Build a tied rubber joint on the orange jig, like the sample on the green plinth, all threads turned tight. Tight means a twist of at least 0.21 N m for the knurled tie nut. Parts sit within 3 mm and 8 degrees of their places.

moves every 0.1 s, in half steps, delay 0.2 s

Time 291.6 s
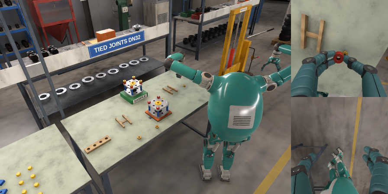C535 R780721659500600500570500429121t500430645i512568646m488568647e799662587 L580744692500600501562499579016t500516643i512483645m488483645e543677627

L531470440499510498500
L521480459t500478490m500518493
L511490478497502499500
hold
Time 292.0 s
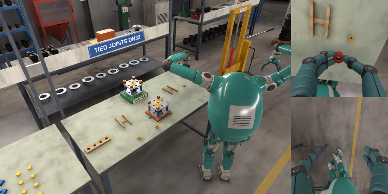C535 R780721659500600500570500429121t500430645i512568646m488568647e799662587 L588735675500600501568499573016t500516643i512483645m488483645e540676618

hold
Lt500479490i500518493m500517493
B500500505
B500500514
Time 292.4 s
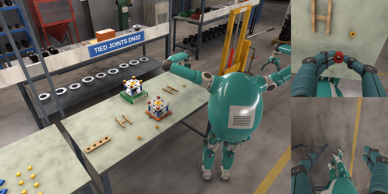C535 R780721659500600500570500429121t500430645i512568646m488568647e799662587 L590734672501600500569499572016t500516644i512483645m488483645e539676617

Lt500480491m500516493 B500500526
B499500537
Li500517493 B499500548
B499501557
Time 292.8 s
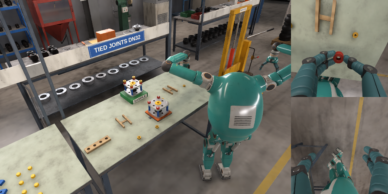C535 R776721663500600500573500432121t500430645i512568646m488568647e799662592 L586734669501600500566499575016t500516644i512483645m488483645e538676611

Lm500516494 B500501564
B500500570
B499500575
B499500578
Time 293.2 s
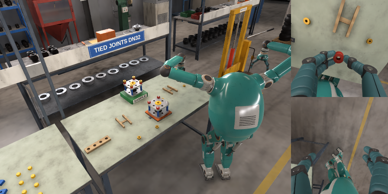C535 R760721679500600500583500445121t500430645i512568646m488568647e794662612 L571734654501600500553499585016t500516644i512483645m488483645e533676589

B499501579
B499501578
B499500574
Lt500481491 B499500570
